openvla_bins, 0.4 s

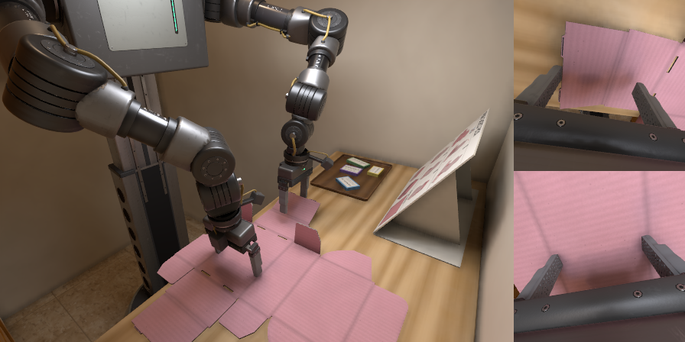R -46 203 654, 14 82 55, 78 26 -57, 110. L 107 86 811, 1 91 42, -62 33 -71, 98. Base. Camera 488, -3 -89 -45

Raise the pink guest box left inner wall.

128 128 128 128 128 128 255 117 118 108 127 128 128 224 128 128 128
